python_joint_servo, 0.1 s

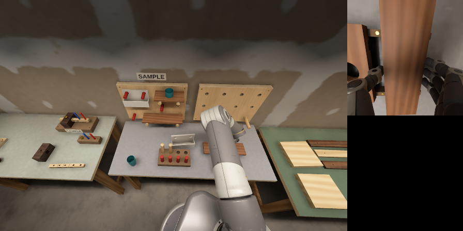R joints -35 79 -40 88 -91 -46 122, 638 65 46, 6 3 -100, 90 44 7, 97, tips 0 -64 176, 30 56 178, 0 56 178, -30 56 178. Torso joints 950. Base. Head 28 50. Camera 9 193 1045, 57 30 -77, 47 -88 0
arm.servo_j([-0.615, 1.381, -0.694, 1.544, -1.589, -0.808, 2.133])
arm.gripper.move(0.097)
arm.move_thumb(0.000, -0.064, 0.176)
arm.move_index(0.030, 0.056, 0.178)
arm.move_middle(0.000, 0.056, 0.178)
arm.move_ring(-0.030, 0.056, 0.178)
torso.move(0.950)
base.move(0.000, 0.000, 0.000)
head.move(0.488, 0.874)

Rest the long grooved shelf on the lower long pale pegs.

arm.servo_j([-0.615, 1.380, -0.694, 1.546, -1.589, -0.808, 2.132])
arm.gripper.move(0.081)
arm.move_thumb(0.000, -0.052, 0.176)
arm.move_index(0.030, 0.049, 0.178)
arm.move_middle(0.000, 0.048, 0.178)
arm.move_ring(-0.030, 0.050, 0.178)
